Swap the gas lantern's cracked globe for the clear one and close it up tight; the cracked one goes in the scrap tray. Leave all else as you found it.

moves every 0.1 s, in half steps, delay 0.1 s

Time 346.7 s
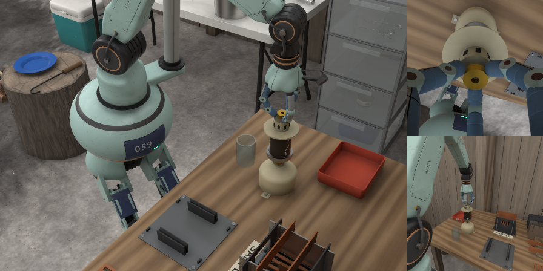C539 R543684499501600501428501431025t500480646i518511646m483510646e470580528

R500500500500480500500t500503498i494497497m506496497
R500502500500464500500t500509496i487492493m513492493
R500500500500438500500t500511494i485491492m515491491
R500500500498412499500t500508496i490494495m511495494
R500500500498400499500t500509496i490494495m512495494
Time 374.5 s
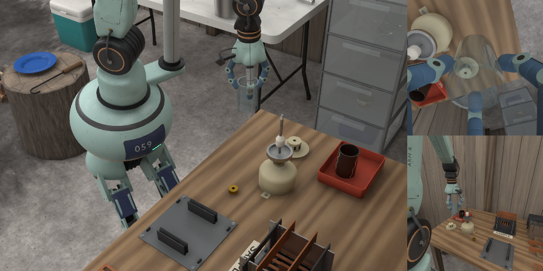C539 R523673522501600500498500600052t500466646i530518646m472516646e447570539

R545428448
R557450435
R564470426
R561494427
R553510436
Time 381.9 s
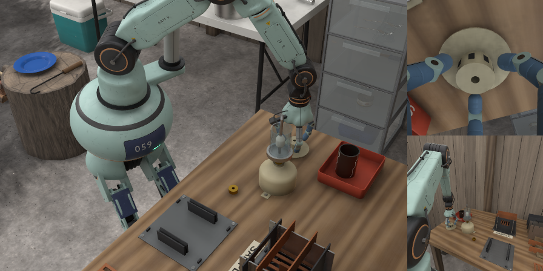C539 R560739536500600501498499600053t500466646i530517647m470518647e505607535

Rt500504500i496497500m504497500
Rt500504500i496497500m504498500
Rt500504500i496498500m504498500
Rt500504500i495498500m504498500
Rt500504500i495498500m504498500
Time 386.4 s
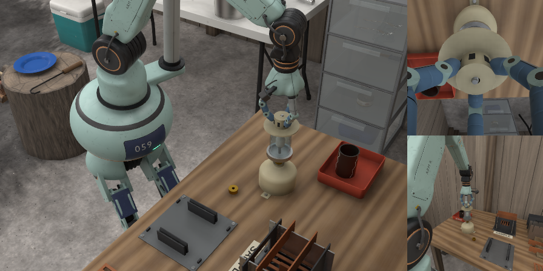C539 R543688500501600500464500593034t500474646i522513646m480512646e472581527

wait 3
R500500500
Rt500507498i491495497m508497497
Rt500499500i500499500m501500500
R499498502t500498500i502501500m498501500
Rt500496500i503502500m497502500
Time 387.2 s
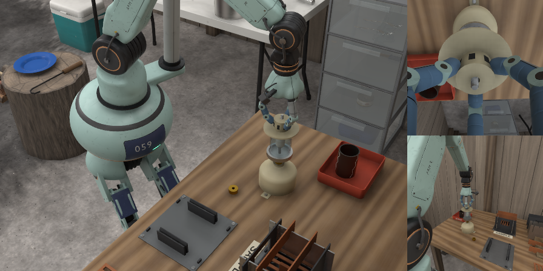C539 R543689500501600500464500593036t500473646i523513647m479512646e473581527

R500490500t500490500i509506500m490506500
R500478500t500488500m489506500
R496458499500498500500t500493500
R488436497500496500500m496502500
R465438491500490500500t500501500
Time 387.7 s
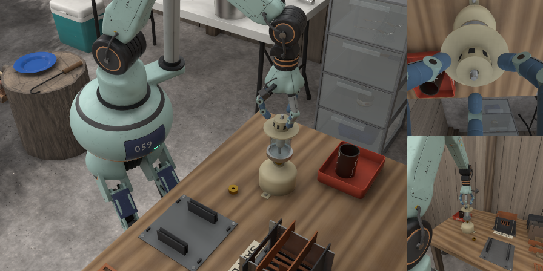C539 R543684500501600500464500593059t500461647i532518647m469518646e470580528

R432466484500478500500
R409496477500472500500
R405520476499470502500
R413544478499472502500
R424564482499476502500
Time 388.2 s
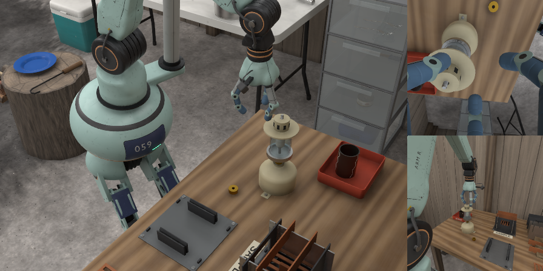C539 R522679494501600500444500583060t500462647i533519647m468519646e454573532

R443580487499482502500
R465592493500490500500
R481600495500494500500
R492602498
R500604500
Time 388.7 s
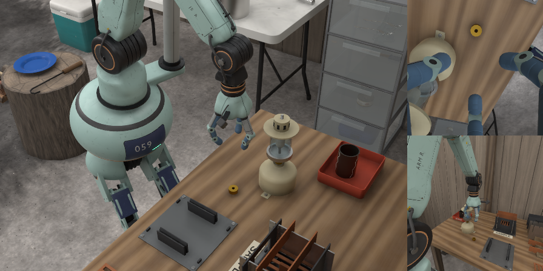C539 R510703491500600501434499575060t500462647i533519647m468519646e462578524

R500604500
R500600500
R500592500
R500574500498500499500
R500550500
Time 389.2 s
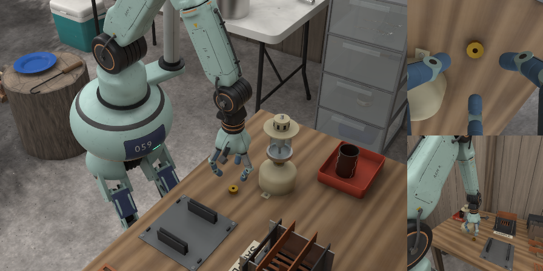C539 R510730492500600501434499575060t500462647i533519647m468519646e477590512

R500528500
R500510500
hold
hold
R500508500t500505500i495497500m504498500
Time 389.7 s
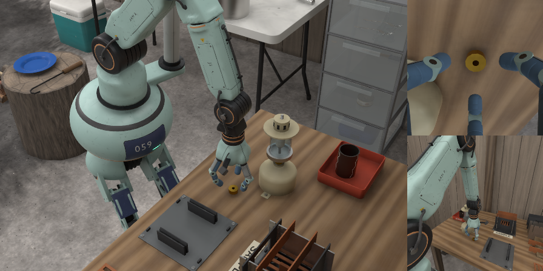C539 R510735492500600500434500575060t500462647i533519647m468519646e479593511

R500518500
R501528498t500505500m504498500
R501534498t500505500i495497500m504498500
R500530500t500504500m504498500
R500522500t500502499i497498499
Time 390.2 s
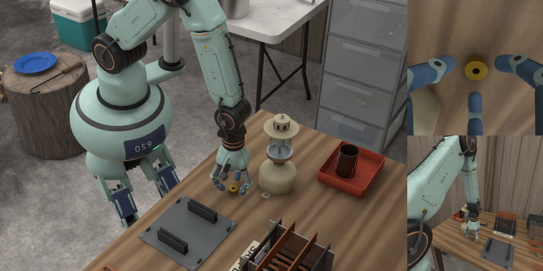C539 R510742492500600501434500575047t500469647i527515647m472516646e483598507

Rt500507498i491495497m508495498
R498502499t500502499i497498499m502499499
Rt500506498i492496497m507496497
R500500500t500497501i504503501m497501501
Rt500502502i498499502m502499502
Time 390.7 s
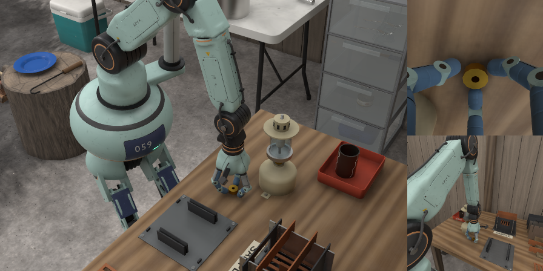C539 R510744491500600500434500575032t500475645i519511644m479512644e484599507

Rt500508502i494497502m506496502
Rt500510501m509495501
Rt500504498i495497498m505497498
Rt500507496i490494495m510494495
Rt500511494i486491491m514492491
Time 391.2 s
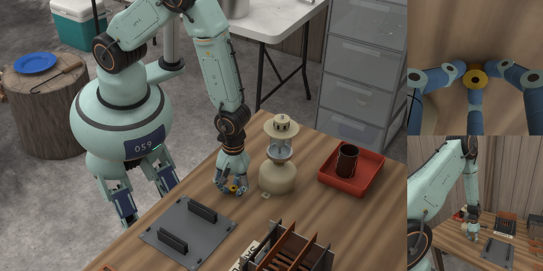C539 R510744492500600500434500575023t500480646i516510646m483509646e484599507

R500498500i486492493m514493493
R500486500i486492493
R500470500i486492493
R500444500t500511495m514492493
R500420500i485492492
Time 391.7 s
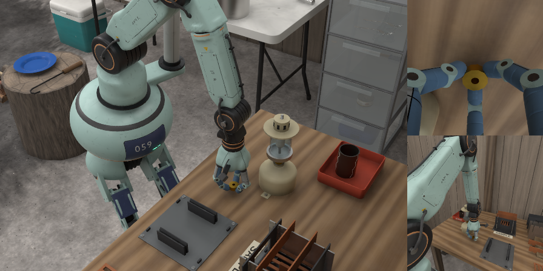C539 R510737491501600500434500575021t500481646i516509646m484509646e480594510

R498406501m514492492
R498398501t500513494i483491490m516491491
R500396500i483490490m517491491
R502396501
R502396501
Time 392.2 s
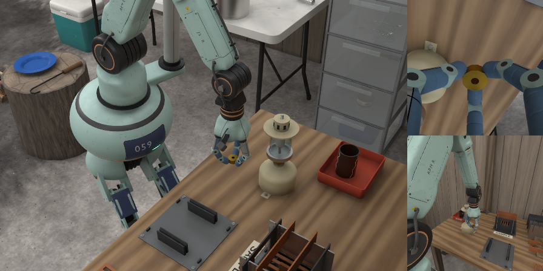C539 R510709491501600500434501575021t500481646i516509645m484509646e464579523

R504396501
R514400504502496501500
R528402505502494501500
R547414509500490500500
R569426514500484500500
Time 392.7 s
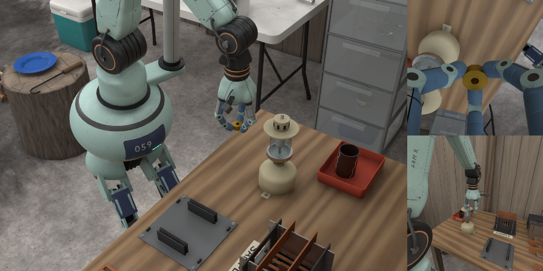C539 R516682493501600500431501572021t500481646i516509645m484509646e453572532

R584450519502480501500
R592472521502478501500
R592492521500480500500
R580510518500482500500
R551522512501488498500
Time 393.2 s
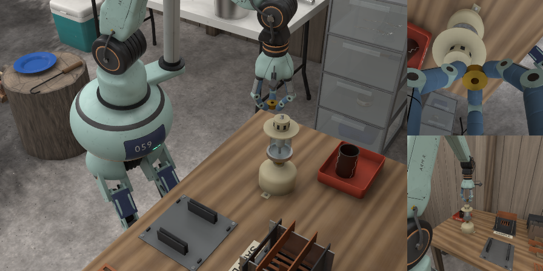C539 R540676498499600500418499558021t500481646i516509645m484509645e466577529

R522526504
R504518501
R500506500500500500500
R500500500
hold
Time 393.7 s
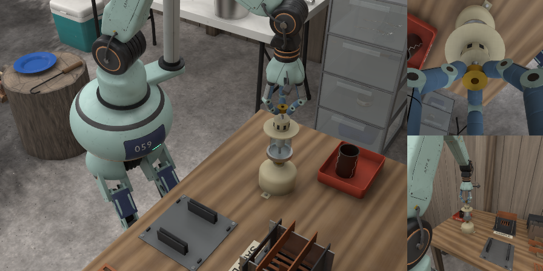C539 R542680499500600501417500556021t500481646i516509645m484509645e469579528

hold
R500506500
R500512500i482492491m516490491
R500514500
R500516500
R500516500
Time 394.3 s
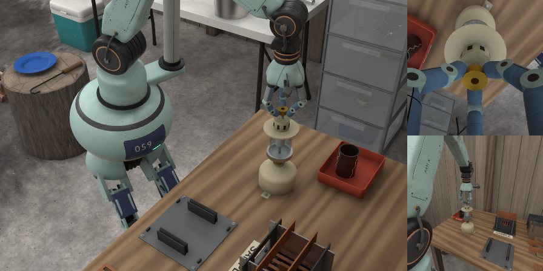C539 R543682499500600501417500556021t500481646i515509646m483508646e470580528

R500514500
hold
Ri483490490
hold
hold
R500502500500516500500
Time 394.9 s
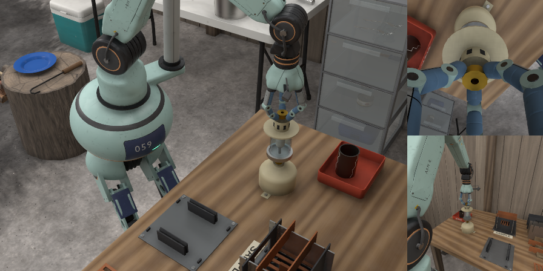C539 R542684499500600501417500556021t500481646i515509646m483508646e471580528

R500504500500538500500
R500502500500566500500
R502502501500590500500
R502502501500602500500
R500502500502606501500
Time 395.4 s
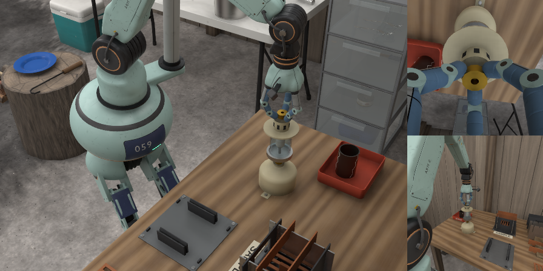C539 R542684499501600500460500592021t500481646i516508645m484509645e470580528

R500502500502606501500
R502502501499606502500
R502502501499604502500
R501502498502602501500
R501502498502604501500
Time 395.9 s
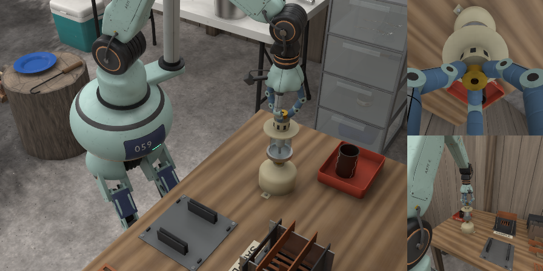C539 R542684499500600500555500583021t500481646i516508645m484509645e471580528

R501502498500604500500
R501502498500606500500
R500502500502606501500
R501502498502604501500
R501502498499604502500
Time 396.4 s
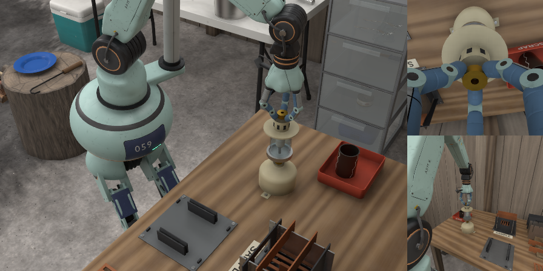C539 R543684499501600501600499501021t500481645i516508645m484509645e471580528

R500502500499604502500
R500502500500604500500i482493491
R498502499502606501500
R498502499502606501500
R500502500500604500500
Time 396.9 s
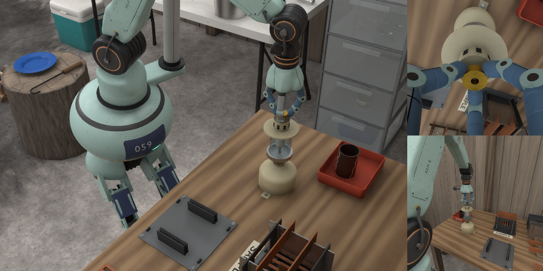C539 R543684499500600501555500416021t500481645i516509646m484509645e471580528

R500502500500602500500
R500502500500604500500
R500502500500604500500
R500502500502604501500
R500502500502604501500
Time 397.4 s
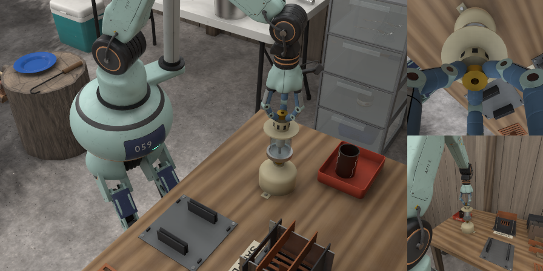C539 R543684499501600500461500408021t500481645i516509646m484509645e471580528

R500502500500606500500
R500502500500606500500
R500500500502604501500
R500500500501600502500
R500502500499578502500
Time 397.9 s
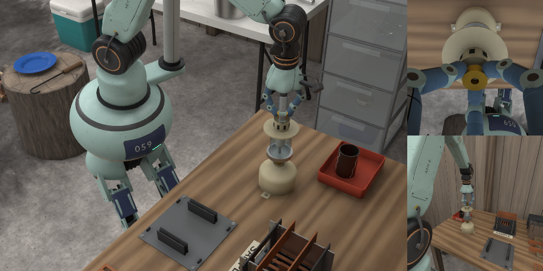C539 R543684499501600501402501482021t500481645i516508646m484509645e471580528

R500502500500548500500i481493490m516489490
R500500500500524500500
hold
hold
Rt500509496i486494493m512492493
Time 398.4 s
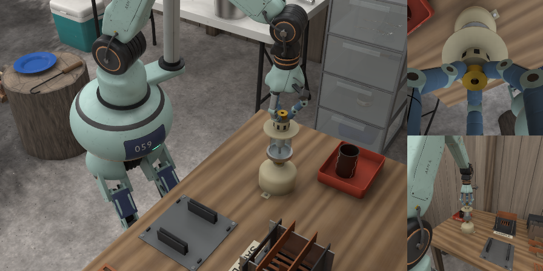C539 R543684499500600500401500514021t500481645i515509646m484509645e471580528

R500502500500496500500t500503499i495498498m504497498
R500502500500482500500t500499500i501500500m499501500
R500502500500464500500t500497500i503502500m498502500
R500502500501434498500t500496500i504502500m497503500
R500500500501408498500m498502500
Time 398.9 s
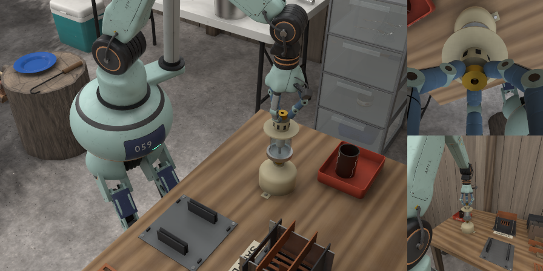C539 R543685499500600500400500500025t500479646i517510646m481509646e471580528

R500498500498398499500
R500500500498396499500t500499500i503501500m498501500
R500500500500396500500t500498500
R500500500500398500500i503501501m498501501
R500500500500396500500t500498501i502501501m499501501
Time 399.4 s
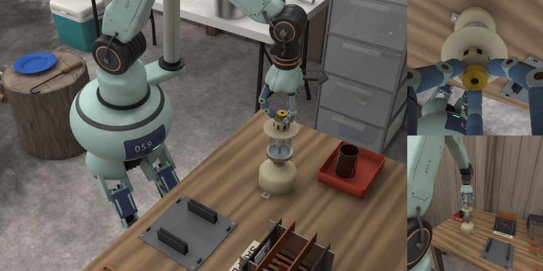C539 R543685499500600500441500420033t500475646i521512646m479512646e471580528

R500500500500396500500m499501501
R500500500501396498500
R500500500501396498500
R500500500500396500500
R500500500500398500500
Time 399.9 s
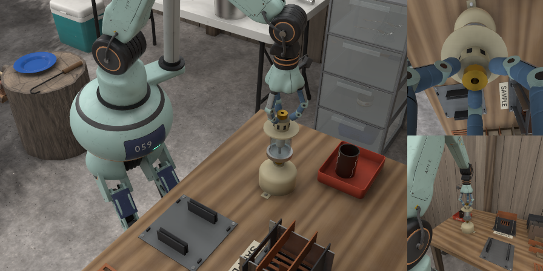C539 R543685499501600501535500406036t500473647i523513647m477513647e471580528

R500500500498396499500
R500500500498396499500
R500500500500394500500
R500500500500396500500
R500500500500396500500
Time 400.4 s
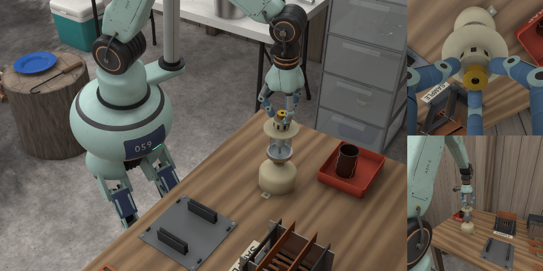C539 R542685499500600500599500487037t500473647i523513647m477513647e471580528

R500500500500396500500
R500500500500396500500
R500500500501396498500
R500500500501396498500
R500500500498396499500
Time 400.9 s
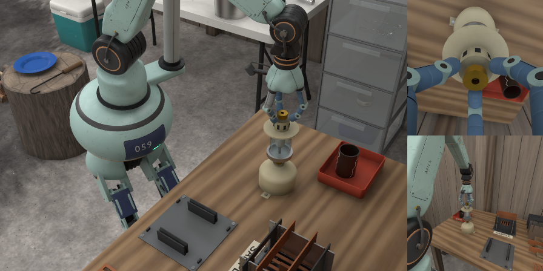C539 R543685499501600501566499575037t500473647i523513647m477513647e471580528

R500500500498396499500
R500500500500396500500
R500500500500396500500
R500500500499396498500
R500500500499394498500
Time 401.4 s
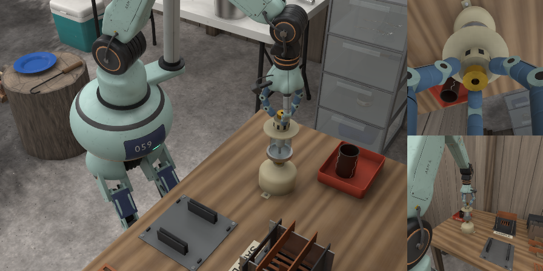C539 R543685499500600501473499596037t500473647i523513647m477513647e471580528

R500500500500402500500
R499498502500424500500
R499496502500450500500
R499496502500474500500
hold
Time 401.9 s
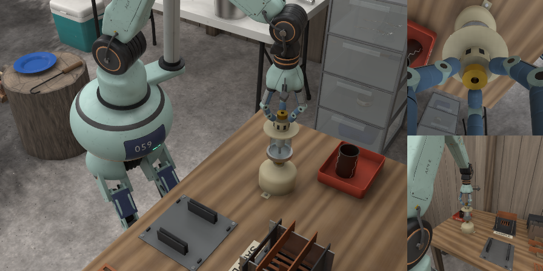C539 R542684499500600501417500557037t500473647i523513647m477513647e471580528

hold
R501502498500502500500t500507500i496498500m505497500
Rt500511500
R500502500500504500500t500506500i495498500m505497500
Rt500505500i495497500m505497500
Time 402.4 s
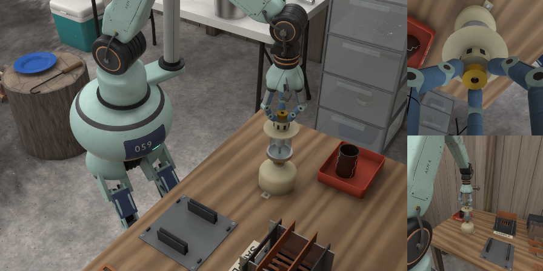C539 R543684499500600501417500556027t500480647i520511647m481511647e471580528

R499500502500502500500t500500499i495497500m505497500
R500500500500504500500t500503499i499499499m502499499
R500500500500518500500t500509496i492496496m509495495
R500500500500536500500t500515494i485492492m515491491
R500500500500566500500t500517492i481490489m519488488
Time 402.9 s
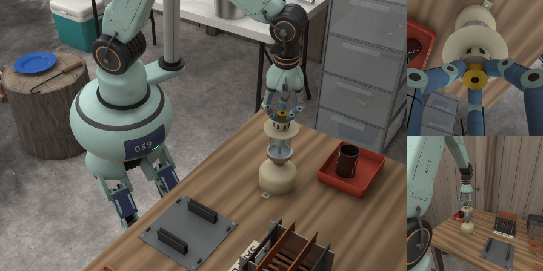C539 R543684499500600501424500565022t500481647i517510647m484510647e471580528

R498500499500592500500
R498500501500602500500
R498498501501602502500
R498498501501602502500m518489490
R498498501500604500500
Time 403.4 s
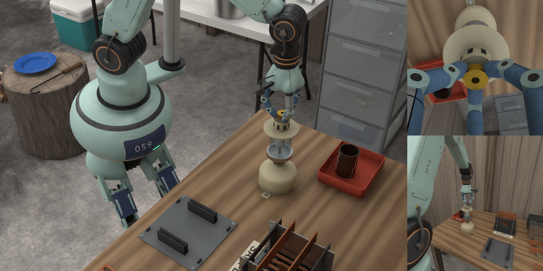C539 R543684499500600500501500600021t500482647i516510646m484509646e471580528

R498498501500604500500
R499498502502606501500
R499498502502604501500
R499498502502604501500
R499498502502604501500
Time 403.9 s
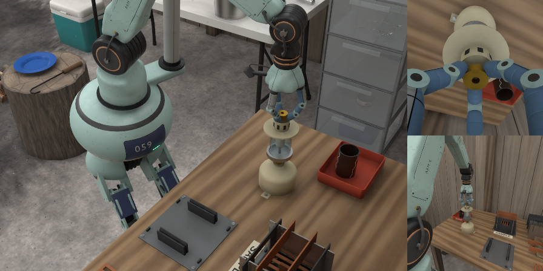C539 R543684499500600500584500555021t500482647i516510646m484509646e471580528

R499498502500604500500
R499498502500604500500
R501498502502604501500
R501498502502604501500
R501498502500604500500
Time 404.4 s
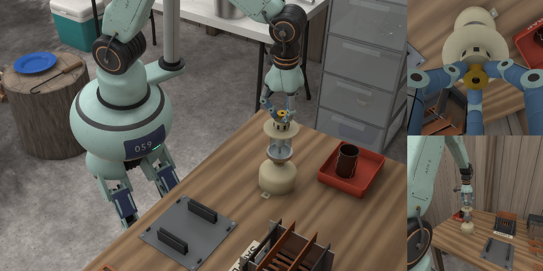C539 R542685499500600500592500460021t500482647i516510646m484509646e471580528

R501498502500602500500
R501498502502604501500
R502498501502604501500i483488489m519490489
R502498501500604500500
R502498501500604500500
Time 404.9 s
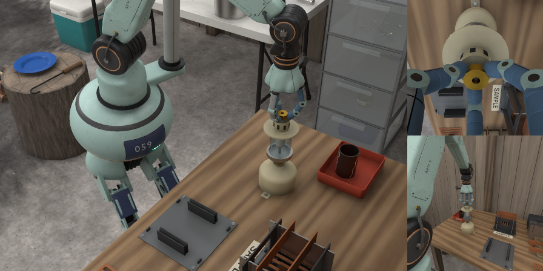C539 R542685499500600501518501402021t500482647i517509646m484509646e471580528

R502498501500602500500
R502498501500604500500
R502498501500604500500
R501498498500604500500
R501498498500606500500i481490489m517488489
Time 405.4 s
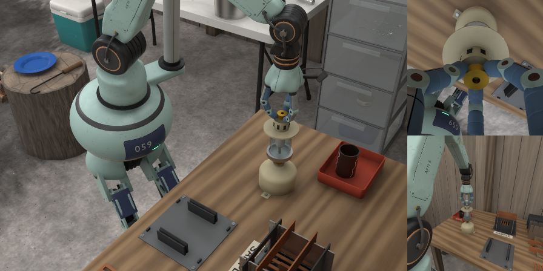C539 R542685499500600501428501430021t500482647i517509646m485510646e471580528

R500498500500604500500
R500498500500600500500
R500496500499578502500
R500496500499548502500
R498498499500524500500t500513494i484491492m514491492
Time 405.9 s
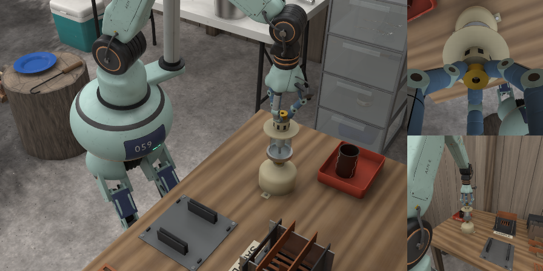C539 R543685499500600500400500507021t500482647i517510646m484509646e471580528

Rt500511495i487493493m512492494
hold
Rt500513494i485492492m514491492
Rt500510495i488493494m511493494
Rt500504498i496498498m504497498
R498498499500496500500t500499500i501501500m499501500
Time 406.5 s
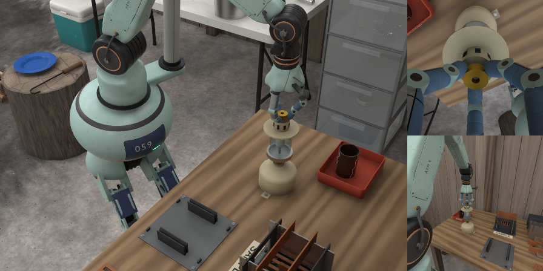C539 R543685499500600500401500514022t500481647i517509646m484509646e471580528

R500498500500482500500t500497500i503502500m497502500
R500498500500464500500t500495500i504503500m496502500
R500498500500434500500t500492500i506504500m494504500
R500500500500410500500t500495500i503502500m495503500
R500500500500400500500m497502500
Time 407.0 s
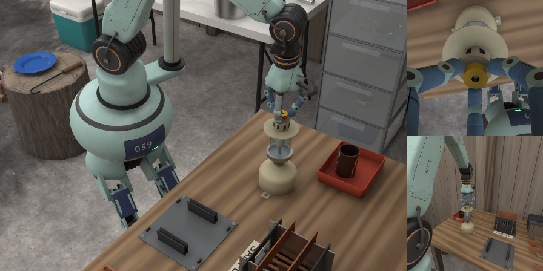C539 R542684499500600500406500467036t500473647i523513646m478513647e471580528

R500500500501398498500
R500500500501396498500
R500500500498396499500
R500500500498396499500
R500500500500396500500
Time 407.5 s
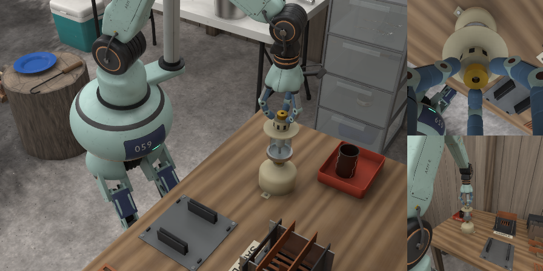C539 R543684499500600500475500403037t500473647i523513646m477513647e471580528

R500500500500396500500
R500500500500398500500
R500500500500396500500
R500500500501396498500
R500500500501396498500
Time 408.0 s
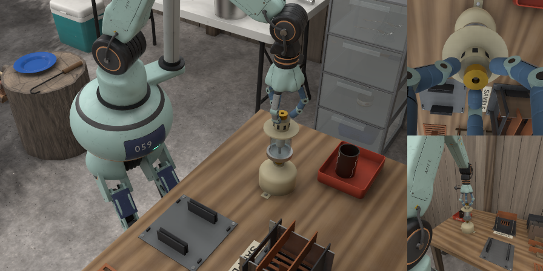C539 R543684499501600501566500425037t500473647i523513646m477513647e471580528

R500500500500396500500
R500500500498398499500
R500500500498396499500
R500500500500396500500
R500500500500398500500
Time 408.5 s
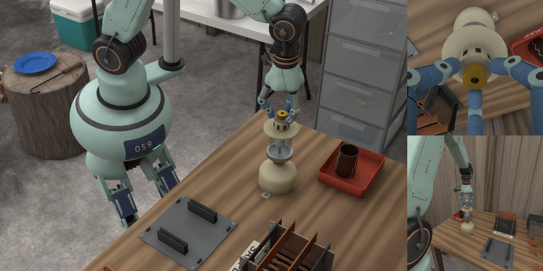C539 R543684499500600501599500515037t500473647i523513646m477513647e471580528

R501500498500398500500
R500500500500396500500
R500500500498398499500
R500500500499398498500
R500500500500396500500
